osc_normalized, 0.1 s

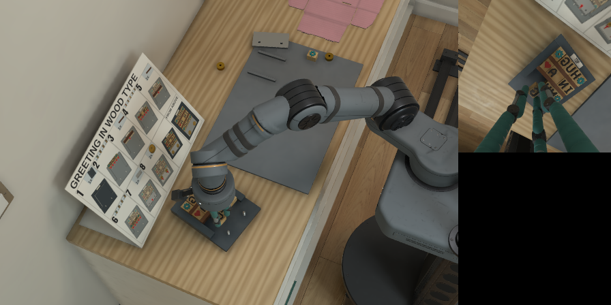R 522 285 72, 0 0 -100, 97 -24 0, 27. Base. Camera 142 825 1644, 24 -40 -88, -91 -41 -6

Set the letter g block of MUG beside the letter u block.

[0.000, 0.001, -0.034, -0.005, 0.004, 0.012, 0.68, 0.000, 0.000, 0.000]
